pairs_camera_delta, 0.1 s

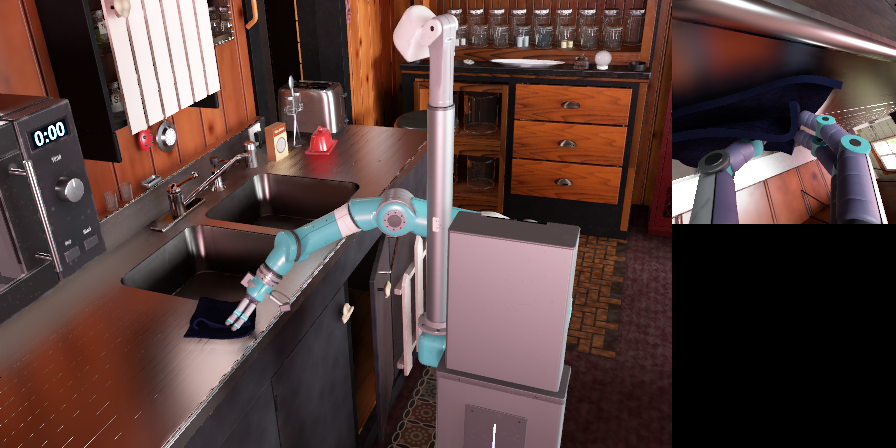R -243 229 1602, -62 78 10, 6 18 -98, 19, tips 0 -16 122, 10 19 124, -10 15 123. Camera 1839, -7 -89 -45

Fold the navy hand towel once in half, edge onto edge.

position x=+0 y=+2 z=+3 rotation rx=-3.9 ry=+0.6 rz=-0.3 grip=-9 thumb thumb_x=+0 thumb_y=+4 thumb_z=+0 index index_x=+0 index_y=-7 index_z=-1 middle middle_x=+0 middle_y=-5 middle_z=+0
